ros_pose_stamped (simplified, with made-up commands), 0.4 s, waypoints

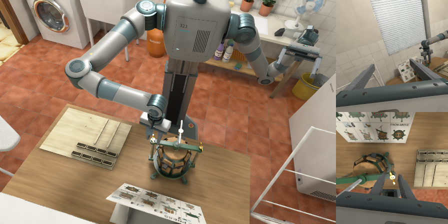R 546 -135 267, 0 0 -100, -33 -95 0, 44. L 322 433 605, 87 -49 -7, -49 -86 -16, 128. Base. Camera 1039 -125 1148, -60 4 -80, -7 99 11
right_pose: {position: {x: 0.5464, y: -0.1352, z: 0.2669}, orientation: {x: 0.986, y: -0.165, z: 0.001, w: 0.000}}
right_gripper: {position: 0.0441}
left_pose: {position: {x: 0.3217, y: 0.4329, z: 0.6052}, orientation: {x: 0.691, y: -0.240, z: 0.671, w: 0.118}}
left_gripper: {position: 0.1280}
base: {forward: 0.0000, left: 0.0000, turn_left: 0.000}

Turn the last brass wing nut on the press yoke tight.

right_pose: {position: {x: 0.5358, y: -0.1506, z: 0.3145}, orientation: {x: 0.986, y: -0.165, z: 0.001, w: 0.000}}
right_gripper: {position: 0.0841}
left_pose: {position: {x: 0.3217, y: 0.4332, z: 0.6051}, orientation: {x: 0.691, y: -0.240, z: 0.672, w: 0.117}}
